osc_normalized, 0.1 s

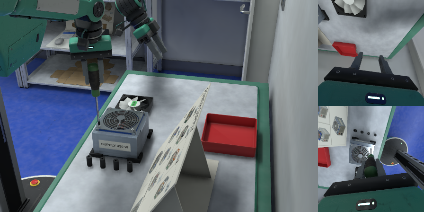R 450 -183 267, 1 1 -100, -93 -37 -1, 29. L 563 182 202, 57 -5 -82, 8 100 0, 50. Base. Camera 859 -1146 795, -19 84 -52, 98 22 0

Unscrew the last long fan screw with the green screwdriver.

[0.000, -0.001, -0.010, 0.001, 0.000, 0.151, 1.00, 0.000, 0.000, 0.000, 0.000, 0.000, 0.000, 0.09, 0.000, 0.000, 0.000]
